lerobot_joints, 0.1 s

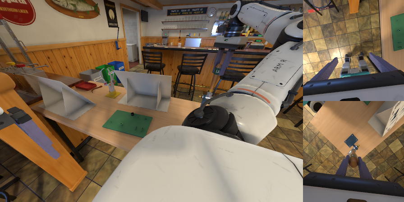R joints 51 135 -55 58 111 -108 -106, -5 -738 1211, 0 0 -100, 65 -76 0, 35. L joints 118 8 -88 90 118 -96 84, 371 -32 1157, 0 0 -100, 0 -100 0, 128. Torso joints 407. Base. Head -66 34. Camera 106 -81 1394, 34 -75 -57, -91 -41 0
{"right_j1.pos": 50.9, "right_j2.pos": 135.0, "right_j3.pos": -55.2, "right_j4.pos": 57.5, "right_j5.pos": 110.7, "right_j6.pos": -107.9, "right_j7.pos": -106.5, "right_grip.pos": 27, "left_j1.pos": 117.7, "left_j2.pos": 7.6, "left_j3.pos": -87.7, "left_j4.pos": 89.9, "left_j5.pos": 117.6, "left_j6.pos": -95.6, "left_j7.pos": 84.3, "left_grip.pos": 100, "t1.pos": 407.3, "forward.pos": 0.0, "left.pos": 0.0, "turn_left.pos": 0.0, "pan.pos": -65.9, "tilt.pos": 34.5}

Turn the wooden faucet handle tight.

{"right_j1.pos": 48.1, "right_j2.pos": 135.9, "right_j3.pos": -57.3, "right_j4.pos": 57.1, "right_j5.pos": 114.5, "right_j6.pos": -105.8, "right_j7.pos": -78.4, "right_grip.pos": 23, "left_j1.pos": 117.7, "left_j2.pos": 7.5, "left_j3.pos": -87.7, "left_j4.pos": 89.6, "left_j5.pos": 117.6, "left_j6.pos": -95.7, "left_j7.pos": 84.2, "left_grip.pos": 100, "t1.pos": 406.9, "forward.pos": 0.1, "left.pos": -0.1, "turn_left.pos": 0.0, "pan.pos": -65.8, "tilt.pos": 34.4}
